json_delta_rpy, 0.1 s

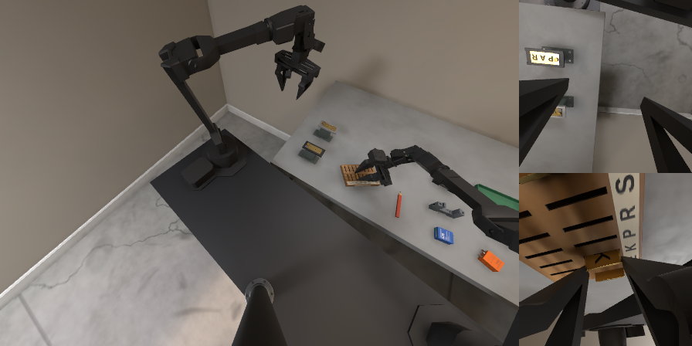R 387 -20 39, -35 42 -84, -73 -68 -4, 31. L 319 342 296, -3 0 -100, 3 100 0, 66. Camera -159 45 689, 36 34 -87, 68 -73 0

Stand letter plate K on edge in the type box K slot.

{"right": {"position": {"x": 0.4, "y": 0.7, "z": -0.5}, "rotation": {"roll": -0.5, "pitch": 0.7, "yaw": 0.0}, "grip": 0.32}}
